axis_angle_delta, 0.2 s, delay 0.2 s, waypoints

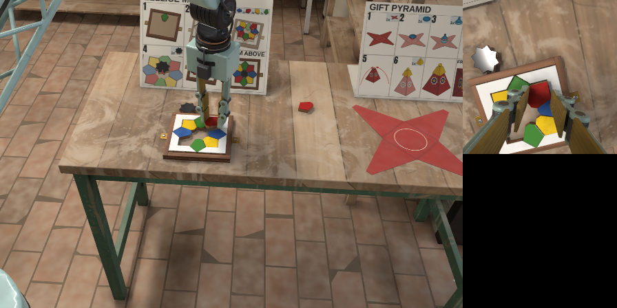R 725 -403 61, 0 0 -100, -38 -92 0, 40. Base. Camera -282 -487 909, 71 2 -70, 5 -100 3

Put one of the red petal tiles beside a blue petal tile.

position: 0.0 0.0 -0.2; rotation: -0.29 -0.20 -0.93 0.5; gripper: 3.1
base: 0.0 0.0 0.0
